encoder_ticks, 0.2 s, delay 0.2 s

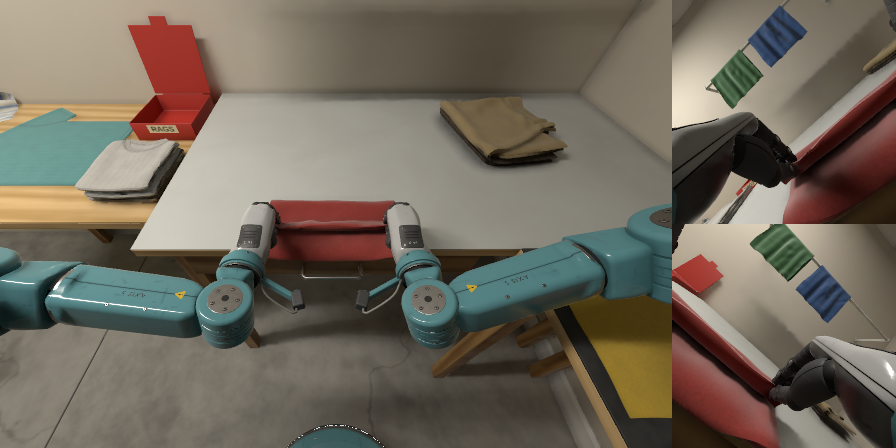R joints 83 33 -115 126 -21 -98 109, 516 -107 883, 69 0 -73, 73 0 69, 0, tips 16 37 125, 22 52 126, 6 52 126. L joints 72 40 -103 128 -27 -92 100, 517 124 884, 69 -1 -72, -72 0 -69, 0, tips 14 -36 125, 21 -50 126, 5 -50 125. Torso joints 244. Base. Head 0 50. Camera 171 0 1293, 64 0 -77, 0 -100 0
2989,2426,745,3485,1809,932,3287,0,16,37,125,22,52,126,6,52,126,2867,2502,875,3500,1737,1004,3191,0,14,-36,125,21,-50,126,5,-50,125,244,0,0,2048,2048,2617

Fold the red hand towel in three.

3018,2435,772,3497,1910,965,3272,39,15,17,124,21,74,125,4,75,125,2890,2506,911,3513,1846,1021,3158,39,16,-17,124,21,-74,125,4,-76,125,244,0,0,2048,2048,2616
